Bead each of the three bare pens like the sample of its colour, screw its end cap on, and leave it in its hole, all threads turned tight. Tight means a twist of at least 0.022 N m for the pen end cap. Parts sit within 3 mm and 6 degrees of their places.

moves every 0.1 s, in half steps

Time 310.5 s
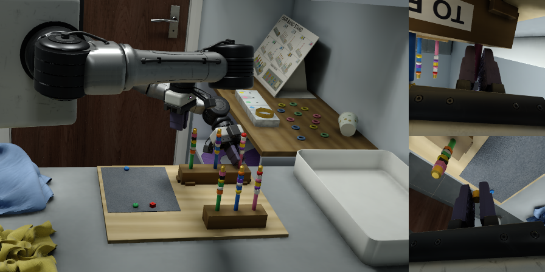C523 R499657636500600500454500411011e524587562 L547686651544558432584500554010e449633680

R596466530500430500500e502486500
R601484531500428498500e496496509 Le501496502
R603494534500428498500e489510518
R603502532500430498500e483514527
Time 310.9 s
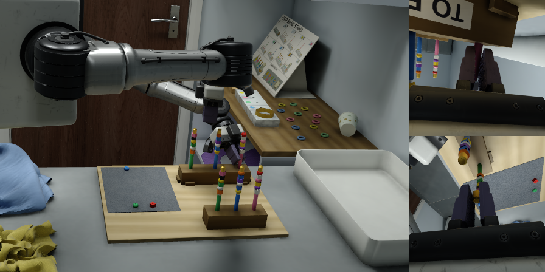C523 R523653643499600500511500401011e523586563 L547686651544558432584500554010e449632681

R601510531500430498500
R594512529500434498500
R586518527500440498500
R565518520500458498500
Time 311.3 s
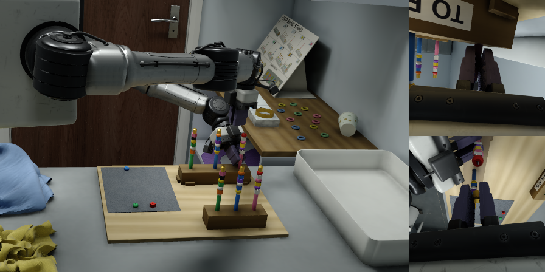C523 R543655649499600500554501416011e516592572 L547686651544558432584500554009e450632681

R542514514
R523508508500496498500
R511506505
R506504501
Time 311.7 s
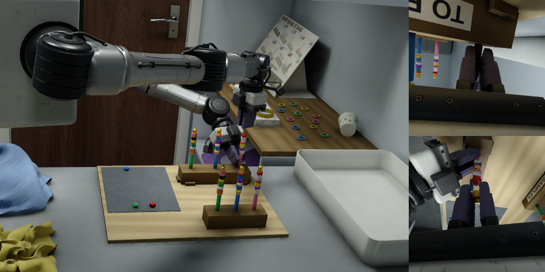C523 R547657650500600500557501418011e510595579 L547686651544558432584500554009e449632681

R502502500
hold
hold
R501510504
